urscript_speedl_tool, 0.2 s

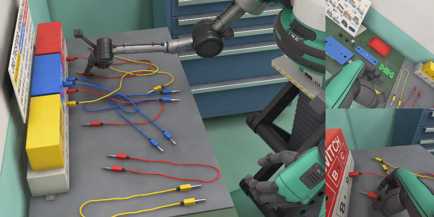R -296 900 1372, -55 82 15, 31 3 95, 14, tips 15 27 124, 15 67 125, 6 44 74, -10 40 66, -21 39 60. L 157 621 582, -47 57 68, 57 -40 72, 25, tips 15 -26 124, 21 -67 126, 4 -67 125, -12 -68 122, -27 -69 109. Base. Camera 939, -2 62 78, 100 3 0

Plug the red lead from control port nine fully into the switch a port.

speedl(in_tool([0.011, 0.016, 0.026, 0.00, -0.02, 0.00]), a=5) # right
rq_move(219) # right
set_thumb([0.000, 0.000, 0.000]) # right
set_index([0.000, 0.000, 0.000]) # right
set_middle([0.000, 0.000, 0.000]) # right
set_ring([0.000, 0.000, 0.000]) # right
set_little([0.000, 0.000, 0.000]) # right
speedl(in_tool([0.000, 0.000, 0.000, 0.00, 0.00, 0.00]), a=5) # left
rq_move(187) # left
set_thumb([0.000, 0.000, 0.000]) # left
set_index([0.000, 0.000, 0.000]) # left
set_middle([0.000, 0.000, 0.000]) # left
set_ring([0.000, 0.000, 0.000]) # left
set_little([0.000, 0.000, 0.000]) # left
set_base([0.000, 0.000, 0.00])
